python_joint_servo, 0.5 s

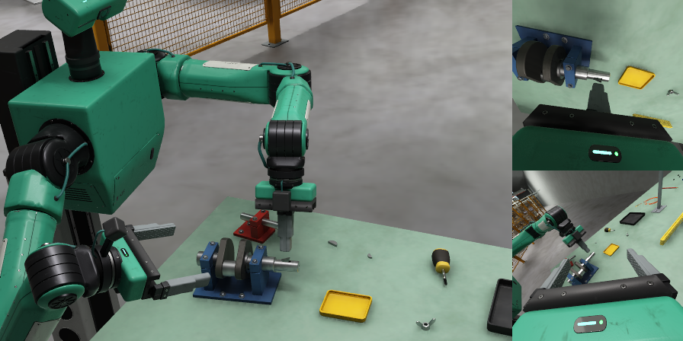R joints 18 54 34 103 -68 90 -19, 501 -492 268, 57 77 -29, 74 -63 -24, 110. L joints 91 -5 -82 73 -89 79 172, 577 -224 112, 3 -32 -95, 100 8 0, 0. Torso joints 543. Camera 961 -1307 918, -32 81 -48, 94 32 -9
right.servo_j([0.310, 0.945, 0.600, 1.798, -1.187, 1.572, -0.338])
right.gripper.move(0.110)
left.servo_j([1.588, -0.079, -1.434, 1.271, -1.553, 1.377, 2.998])
left.gripper.move(0.000)
torso.move(0.543)

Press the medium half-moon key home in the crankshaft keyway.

left.servo_j([1.648, -0.211, -1.500, 1.095, -1.514, 1.554, 2.960])
